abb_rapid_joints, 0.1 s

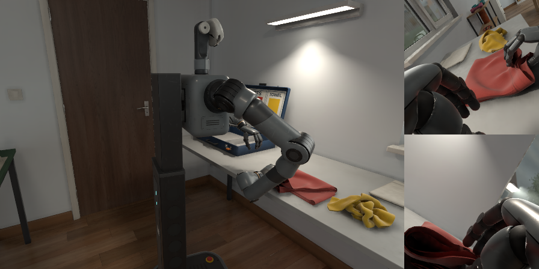R joints 43 44 -119 98 -57 -93 143, 426 -86 44, 76 15 -63, 63 2 78, 25, tips 17 25 124, 25 66 125, 6 66 124, -14 66 121. L joints 53 91 -98 128 25 5 43, 429 154 134, 5 -29 -96, -54 80 -27, 30, tips 17 -24 124, 26 -70 125, 6 -70 125, -15 -70 121. Torso joints 730. Base. Camera -305 -986 561, 33 91 -26, 94 -34 0
T_ROB_R: MoveAbsJ [43.3,44.0,-118.8,98.4,-57.4,-93.1,142.6], vmax, fine, tool0;
T_ROB_R: g_MoveTo 24.6;
T_ROB_R: Set_thumb [17.1,24.9,123.7];
T_ROB_R: Set_index [25.3,66.3,124.6];
T_ROB_R: Set_middle [5.6,65.8,124.4];
T_ROB_R: Set_ring [-14.3,65.9,120.8];
T_ROB_L: MoveAbsJ [53.4,90.8,-98.5,128.5,24.8,4.6,42.6], vmax, fine, tool0;
T_ROB_L: g_MoveTo 29.8;
T_ROB_L: Set_thumb [16.6,-23.5,123.8];
T_ROB_L: Set_index [25.6,-69.8,125.1];
T_ROB_L: Set_middle [5.6,-69.9,124.8];
T_ROB_L: Set_ring [-14.6,-70.0,121.2];
Set_torso [730.1];
Set_base [0.0,0.0,0.0];

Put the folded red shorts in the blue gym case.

T_ROB_R: MoveAbsJ [43.5,44.4,-118.6,98.9,-57.4,-93.1,142.3], vmax, fine, tool0;
T_ROB_R: g_MoveTo 31.6;
T_ROB_R: Set_thumb [17.1,20.9,123.7];
T_ROB_R: Set_index [26.3,73.3,124.6];
T_ROB_R: Set_middle [5.6,72.8,124.3];
T_ROB_R: Set_ring [-15.3,72.9,120.8];
T_ROB_L: g_MoveTo 30.0;
T_ROB_L: Set_thumb [16.7,-23.6,123.9];
T_ROB_L: Set_index [25.8,-70.0,125.1];
T_ROB_L: Set_middle [5.6,-69.8,125.2];
T_ROB_L: Set_ring [-14.8,-70.3,121.4];
Set_base [-0.1,0.0,0.0];
